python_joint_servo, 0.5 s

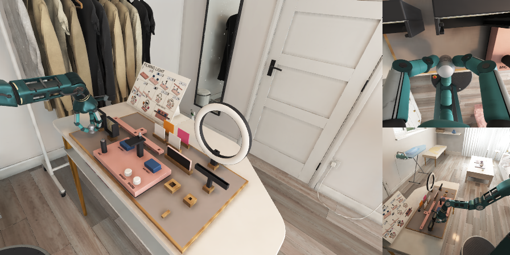R joints -45 28 60 31 -60 121, 416 391 88, 9 1 -100, 7 -100 0, 27, tips 0 -22 152, 18 10 152, -19 11 152. Torso joints 811. Base. Camera 672 -444 595, 21 84 -51, 98 -18 11
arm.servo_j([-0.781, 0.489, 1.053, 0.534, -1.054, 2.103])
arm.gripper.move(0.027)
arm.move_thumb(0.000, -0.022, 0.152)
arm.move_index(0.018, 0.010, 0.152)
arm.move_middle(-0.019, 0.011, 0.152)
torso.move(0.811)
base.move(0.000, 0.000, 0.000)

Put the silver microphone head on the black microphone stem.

arm.servo_j([-0.638, 0.528, 1.113, 0.676, -1.458, 1.724])
arm.gripper.move(0.011)
arm.move_thumb(0.000, -0.011, 0.147)
arm.move_index(0.003, 0.002, 0.144)
arm.move_middle(-0.003, 0.002, 0.144)
